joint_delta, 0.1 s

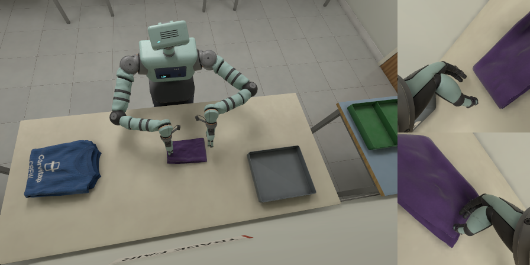R joints 72 36 -54 101 83 -114 106, 541 -57 23, -21 0 -98, 98 0 -21, 24, tips 13 21 104, 18 57 105, 4 58 105. L joints 76 65 -58 118 80 -95 100, 547 176 88, 0 0 -100, -100 0 0, 51, tips 13 -7 105, 18 -71 106, 3 -72 105. Torso joints 166. Base. Camera 955 -18 1202, -39 12 -92, 15 99 6

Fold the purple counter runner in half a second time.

R494505500504496505496499t500501500i500499500m500500500 L500500500500500500500501t500499500i500500500m500500500 B500500500
